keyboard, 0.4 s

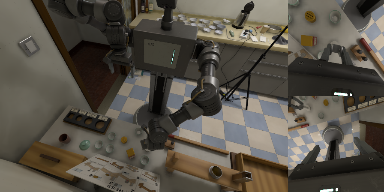R -113 472 542, 0 100 0, -95 0 32, 110. L 35 791 280, -11 94 32, 95 0 33, 32. Base. Camera 924, 1 78 63, 100 -1 0

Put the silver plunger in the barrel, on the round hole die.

L> d1 r32 s5 k1 q1 x32
